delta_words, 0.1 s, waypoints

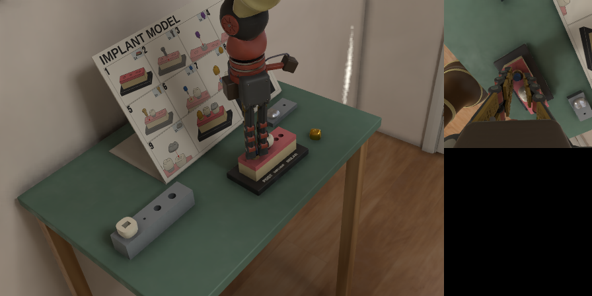R 3 659 805, 0 100 0, -32 0 95, 20. Camera 747, -6 64 77, 100 9 0

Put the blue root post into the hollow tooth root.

R right 5 up 28 away 5 tipaway 0 open 16
